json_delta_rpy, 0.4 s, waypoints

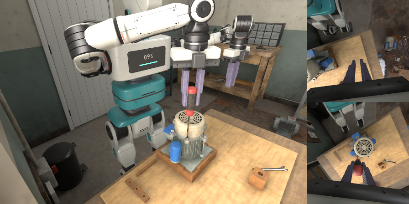R 479 -60 330, 1 0 -100, 49 87 0, 28. L 396 293 269, 0 0 -100, -1 100 0, 18. Base. Camera 806 -425 597, -72 49 -49, 57 82 -2

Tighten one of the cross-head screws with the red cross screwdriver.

{"right": {"position": {"x": 1.1, "y": 0.7, "z": -2.0}, "rotation": {"roll": -0.1, "pitch": 0.2, "yaw": -49.4}, "grip": 0.00}, "left": {"position": {"x": 0.0, "y": -0.6, "z": -0.2}, "rotation": {"roll": -0.3, "pitch": 0.1, "yaw": -0.3}}}
